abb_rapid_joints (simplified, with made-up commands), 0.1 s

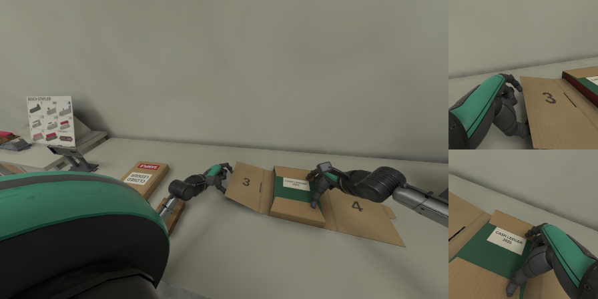R joints 84 25 -92 86 60 -41 56, 565 74 43, -10 33 -94, 93 37 3, 77, tips 15 -19 119, 15 104 124, 6 43 75, -10 40 66, -22 40 60. L joints -22 16 24 129 37 -40 26, 442 337 31, 51 -37 -77, -82 -50 -30, 42, tips 14 -8 118, 17 -87 118, 6 -44 75, -10 -40 66, -22 -39 60. Torso joints 228. Base. Camera 131 58 494, 59 56 -59, 64 -77 -9
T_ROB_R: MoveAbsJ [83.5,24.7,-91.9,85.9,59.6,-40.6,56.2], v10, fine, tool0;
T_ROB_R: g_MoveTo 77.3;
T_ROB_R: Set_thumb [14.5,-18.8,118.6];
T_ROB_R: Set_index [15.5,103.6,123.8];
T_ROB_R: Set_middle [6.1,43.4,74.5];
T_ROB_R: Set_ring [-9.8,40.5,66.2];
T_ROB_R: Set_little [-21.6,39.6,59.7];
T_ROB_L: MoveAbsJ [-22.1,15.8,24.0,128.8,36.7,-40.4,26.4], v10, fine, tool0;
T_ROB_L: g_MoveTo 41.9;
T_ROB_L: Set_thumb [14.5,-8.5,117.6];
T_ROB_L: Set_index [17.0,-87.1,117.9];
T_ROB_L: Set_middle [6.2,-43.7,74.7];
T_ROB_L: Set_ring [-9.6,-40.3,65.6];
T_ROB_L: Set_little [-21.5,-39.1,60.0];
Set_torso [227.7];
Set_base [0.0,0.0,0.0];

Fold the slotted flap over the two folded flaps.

T_ROB_R: MoveAbsJ [83.3,24.1,-92.3,85.0,61.1,-40.8,54.9], v80, fine, tool0;
T_ROB_R: g_MoveTo 62.4;
T_ROB_R: Set_thumb [13.7,-15.7,120.1];
T_ROB_R: Set_index [15.9,91.0,126.4];
T_ROB_R: Set_middle [6.1,43.4,74.6];
T_ROB_R: Set_ring [-9.8,40.6,66.1];
T_ROB_R: Set_little [-21.0,39.1,59.9];
T_ROB_L: MoveAbsJ [-19.0,14.5,25.4,129.9,38.3,-46.9,32.7], v150, fine, tool0;
T_ROB_L: g_MoveTo 41.2;
T_ROB_L: Set_index [17.0,-85.1,118.9];
T_ROB_L: Set_middle [6.2,-43.7,75.0];
T_ROB_L: Set_little [-21.4,-39.2,60.1];
Set_base [0.0,0.1,0.0];
